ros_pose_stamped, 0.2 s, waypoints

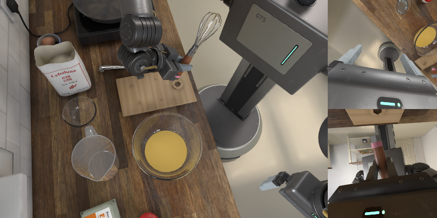R 380 -141 155, -77 28 -57, -31 -95 -5, 24. L 559 297 291, 0 0 -100, 0 -100 0, 110. Base. Camera 765 116 800, -31 -27 -91, -72 70 4
right_pose: {position: {x: 0.3797, y: -0.1412, z: 0.1550}, orientation: {x: -0.878, y: 0.128, z: 0.453, w: 0.094}}
right_gripper: {position: 0.0238}
left_pose: {position: {x: 0.5589, y: 0.2973, z: 0.2914}, orientation: {x: 1.000, y: 0.000, z: 0.000, w: 0.000}}
left_gripper: {position: 0.1100}
base: {forward: 0.0000, left: 0.0000, turn_left: 0.000}

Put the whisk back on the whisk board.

right_pose: {position: {x: 0.3765, y: -0.1456, z: 0.1158}, orientation: {x: -0.819, y: 0.142, z: 0.548, w: 0.094}}
right_gripper: {position: 0.0000}
left_pose: {position: {x: 0.5586, y: 0.2976, z: 0.2915}, orientation: {x: 1.000, y: 0.000, z: 0.000, w: 0.000}}
base: {forward: -0.0001, left: 0.0000, turn_left: 0.000}
